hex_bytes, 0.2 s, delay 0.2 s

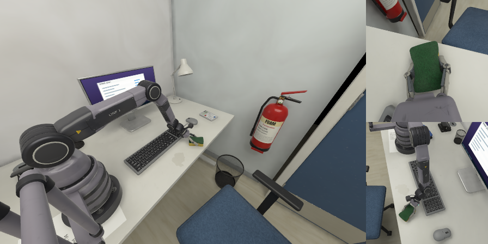R 89 564 605, 77 64 -9, -11 -1 -99, 50. Camera 585, 0 56 83, 100 0 0

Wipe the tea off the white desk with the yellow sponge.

8008008008008008007B4
